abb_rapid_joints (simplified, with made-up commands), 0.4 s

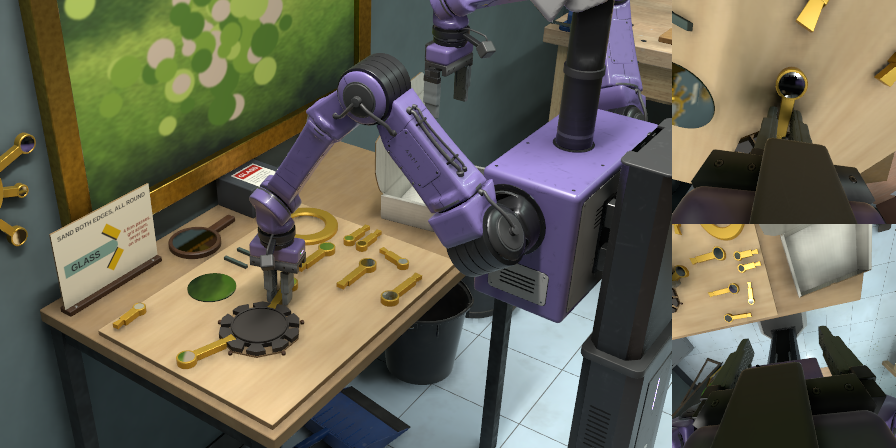R joints 156 31 65 109 0 -109 99, 350 -80 333, 0 0 -100, 0 -100 0, 94. L joints 143 5 -3 109 6 -38 -63, 476 284 27, 0 0 -100, -94 -34 0, 21. Torso joints 652. Base. Camera -486 1319 1035, 53 -67 -52, -78 -62 -1
T_ROB_R: MoveAbsJ [155.5,31.4,65.1,108.8,-0.2,-108.8,99.3], v10, fine, tool0;
T_ROB_R: g_MoveTo 94.0;
T_ROB_L: MoveAbsJ [142.6,5.0,-3.1,109.3,5.8,-38.4,-62.6], v10, fine, tool0;
T_ROB_L: g_MoveTo 20.9;
Set_torso [652.4];
Set_base [0.0,0.0,0.0];

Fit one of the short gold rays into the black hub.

T_ROB_L: MoveAbsJ [148.2,3.5,-1.4,110.5,7.4,-43.7,-59.9], v100, fine, tool0;
